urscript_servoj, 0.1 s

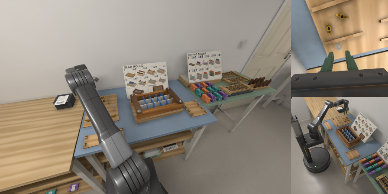R joints -24 66 29 0 85 125, 751 237 931, 0 -1 -100, -98 18 0, 30. Torso joints 437. Base. Camera -84 -21 1491, 75 -21 -62, -26 -97 0
servoj([-0.4208, 1.1486, 0.5133, -0.0035, 1.4837, 2.1741])
rq_move(186)
set_torso([0.437])
set_base([0.000, 0.000, 0.0000])

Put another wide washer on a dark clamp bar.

servoj([-0.4226, 1.1678, 0.5198, -0.0024, 1.4534, 2.1695])
